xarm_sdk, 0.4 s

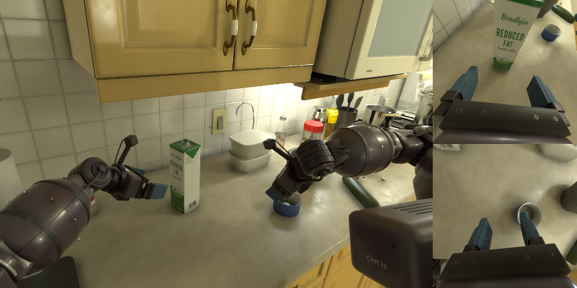R 623 -214 139, 56 -7 -82, 32 -90 29, 54. L 806 94 146, 22 -84 -50, -97 -25 0, 94. Camera 214 293 553, 74 -52 -42, -55 -83 5
right.set_servo_cartesian([623.1, -213.8, 139.1, 160.7, -29.2, 29.0])
right.set_gripper_position(492)
left.set_servo_cartesian([805.7, 94.3, 146.5, -179.5, -60.3, -76.2])
left.set_gripper_position(850)

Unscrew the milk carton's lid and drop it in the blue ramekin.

right.set_servo_cartesian([622.4, -212.4, 141.0, 160.3, -29.5, 29.2])
right.set_gripper_position(519)
left.set_servo_cartesian([805.8, 93.9, 146.9, -179.3, -60.4, -76.3])
